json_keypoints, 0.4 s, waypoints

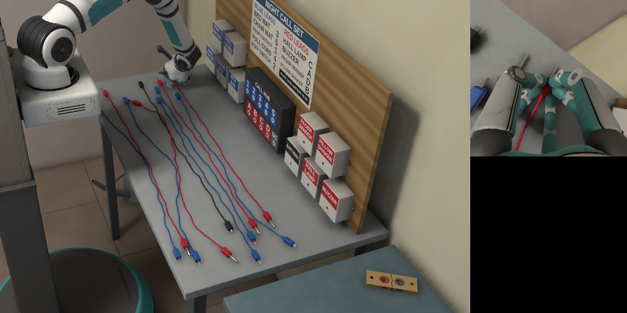R 555 452 25, 0 71 -71, 95 -22 -22, 17, tips 0 -18 144, 14 -4 143, 8 11 142, -8 16 144, -16 -9 144. Base. Camera -97 -1507 1201, 35 72 -60, 92 -40 5
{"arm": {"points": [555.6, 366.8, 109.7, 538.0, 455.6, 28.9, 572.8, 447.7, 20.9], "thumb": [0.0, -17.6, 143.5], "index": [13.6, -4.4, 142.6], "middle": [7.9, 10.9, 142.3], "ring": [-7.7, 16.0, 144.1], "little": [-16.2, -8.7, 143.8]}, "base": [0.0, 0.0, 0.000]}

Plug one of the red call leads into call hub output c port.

{"arm": {"points": [555.7, 365.8, 122.4, 544.2, 453.3, 40.3, 566.8, 448.1, 35.1], "thumb": [0.0, 2.1, 129.6], "index": [-11.8, 4.0, 121.4], "middle": [-8.8, -11.3, 119.8], "ring": [8.4, -11.8, 118.4], "little": [13.2, 6.9, 118.1]}, "base": [-0.1, -0.1, 0.000]}
